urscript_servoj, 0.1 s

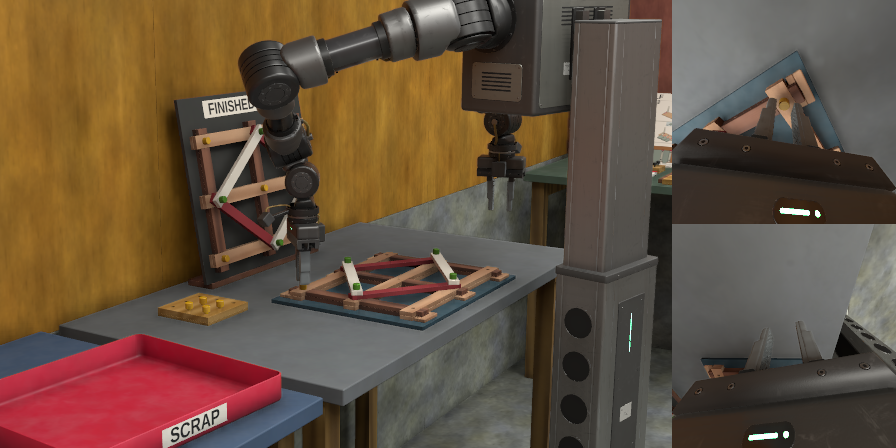R joints 76 29 -120 132 -69 -33 75, 300 -220 933, 0 0 -100, -91 -42 0, 33. L joints 70 52 -118 104 -49 -22 14, 383 378 854, 0 0 -100, 84 -54 0, 22. Torso joints 904. Base. Camera -1155 1900 1432, 67 -71 -21, -73 -69 0
servoj([1.3241, 0.5146, -2.0945, 2.3062, -1.2105, -0.5843, 1.3044]) # right
rq_move(178) # right
servoj([1.2225, 0.9102, -2.0675, 1.8101, -0.8483, -0.3761, 0.2442]) # left
rq_move(204) # left
set_torso([0.904])
set_base([0.000, 0.000, 0.0000])

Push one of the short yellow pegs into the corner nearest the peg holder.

servoj([1.3238, 0.5146, -2.0947, 2.3069, -1.2107, -0.5853, 1.3051]) # right
rq_move(255) # left
set_base([0.000, 0.000, -0.0001])
